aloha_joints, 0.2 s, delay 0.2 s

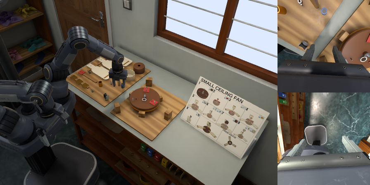R joints -4 7 15 90 -21 90 20, 395 -207 400, 0 0 -100, 0 -100 0, 110. L joints -22 41 -73 112 36 44 37, 359 410 128, 0 1 -100, 97 22 0, 54. Torso joints 577. Base. Camera 948 -627 1201, -29 66 -69, 92 39 -1
[-0.381, 0.721, -1.281, 1.951, 0.630, 0.767, 0.653, 0.49, -0.068, 0.119, 0.259, 1.576, -0.360, 1.568, 0.351, 1.00, 0.577, 0.000, 0.000, 0.000]

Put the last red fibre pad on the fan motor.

[-0.281, 0.585, -1.409, 2.192, 0.696, 0.631, 0.612, 0.49, -0.068, 0.119, 0.260, 1.574, -0.361, 1.570, 0.351, 1.00, 0.576, 0.000, 0.000, 0.000]
